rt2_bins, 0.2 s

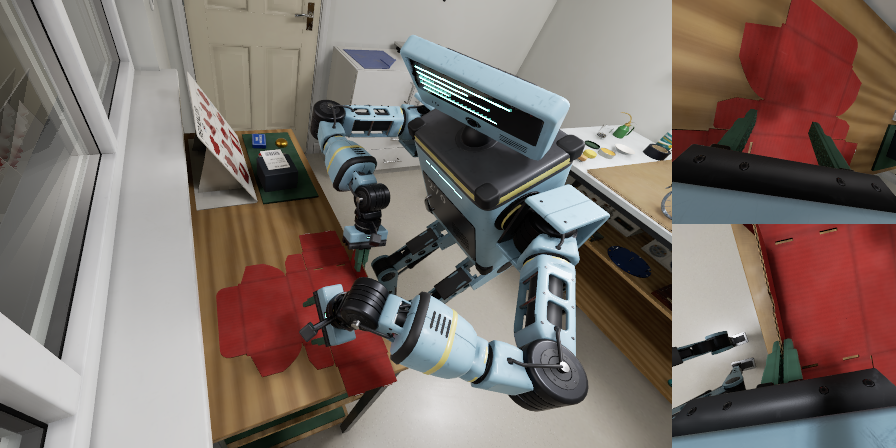R 415 70 48, 9 33 -94, 99 -7 7, 3. L 604 202 78, 24 -37 -90, -2 -93 38, 73. Base. Camera 775 488 734, -37 -61 -71, -92 37 16

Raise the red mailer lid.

0 131 124 140 130 133 130 255 150 135 133 99 130 129 93 128 128 128
